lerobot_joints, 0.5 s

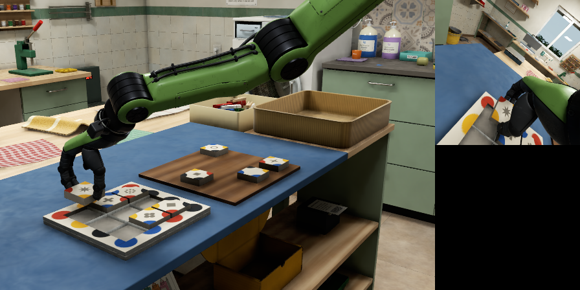R joints 20 41 52 -60 67, 466 -639 60, -1 -8 -100, 21 -97 8, 48, tips 15 16 124, 24 79 125, 7 79 125, -10 43 56. Torso joints 883. Base. Camera 907 148 411, -68 -67 -29, -70 71 0
{"j1.pos": 20.1, "j2.pos": 41.3, "j3.pos": 52.1, "j4.pos": -60.2, "j5.pos": 66.6, "grip.pos": 50, "thumb_x.pos": 14.7, "thumb_y.pos": 15.5, "thumb_z.pos": 124.4, "index_x.pos": 23.7, "index_y.pos": 78.6, "index_z.pos": 125.4, "middle_x.pos": 6.9, "middle_y.pos": 78.7, "middle_z.pos": 125.3, "ring_x.pos": -10.4, "ring_y.pos": 43.4, "ring_z.pos": 55.9, "t1.pos": 883.4, "forward.pos": 0.0, "left.pos": 0.0, "turn_left.pos": 0.0}

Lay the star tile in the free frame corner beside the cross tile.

{"j1.pos": 26.8, "j2.pos": 39.4, "j3.pos": 46.9, "j4.pos": -65.5, "j5.pos": 66.3, "grip.pos": 35, "thumb_x.pos": 16.7, "thumb_y.pos": 44.6, "thumb_z.pos": 117.4, "index_x.pos": 22.3, "index_y.pos": 63.7, "index_z.pos": 123.2, "middle_x.pos": 6.4, "middle_y.pos": 63.7, "middle_z.pos": 121.3, "ring_x.pos": -10.4, "ring_y.pos": 43.5, "ring_z.pos": 56.0, "t1.pos": 883.5, "forward.pos": -0.1, "left.pos": 0.0, "turn_left.pos": 0.0}
